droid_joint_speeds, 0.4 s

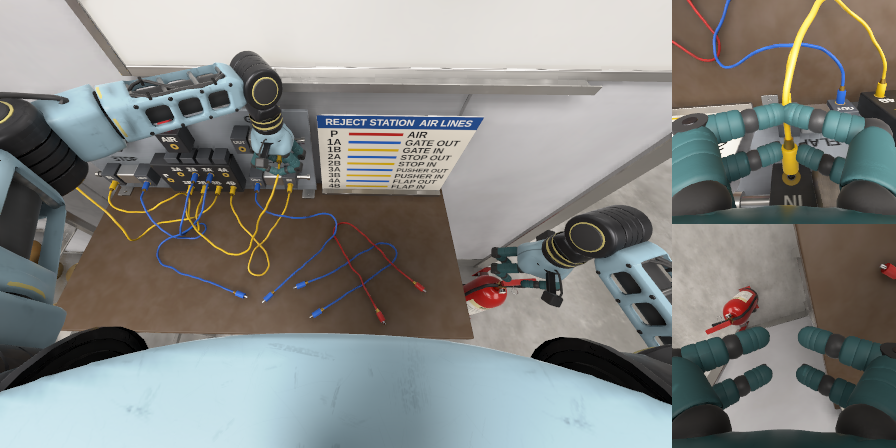R joints -38 51 25 131 55 -95 -55, 288 -387 131, 0 0 -100, 29 96 0, 20, tips 19 -18 109, 19 18 109, -19 18 109, -19 -18 109. L joints 86 35 -95 88 87 -83 -41, 512 140 206, -1 0 -100, 8 100 0, 0, tips 19 5 108, 19 -6 108, -19 -7 108, -19 17 105. Torso joints 837. Base. Head 1 62. Camera 118 0 678, 47 1 -88, 2 -100 0

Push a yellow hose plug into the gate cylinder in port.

[0.01, 0.01, -0.01, -0.01, 0.00, 0.00, 0.00, 0.82, 0.000, 0.000, 0.000, 0.000, 0.000, 0.000, 0.000, 0.000, 0.000, 0.000, 0.000, 0.000, 0.01, -0.04, 0.02, -0.08, 0.02, -0.02, -0.05, 1.00, 0.000, 0.000, 0.000, 0.000, 0.000, 0.000, 0.000, 0.000, 0.000, 0.000, 0.000, 0.000, 0.000, 0.000, 0.000, 0.000, 0.00, 0.00]
